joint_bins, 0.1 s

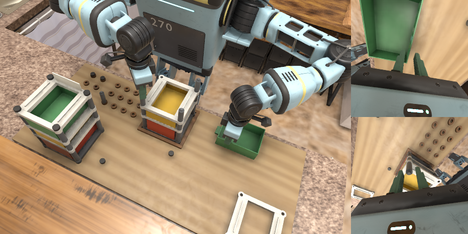R joints 119 3 -90 82 -74 93 -57, 434 53 236, 1 0 -100, -70 -71 0, 31. L joints 123 73 -118 122 -89 80 -42, 372 359 90, 0 0 -100, 100 2 0, 24. Torso joints 495. Base. Camera 851 343 845, -52 -21 -83, -44 90 5

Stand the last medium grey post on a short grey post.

128 137 129 138 129 129 129 71 128 128 128 128 128 128 128 55 128 128 128 128
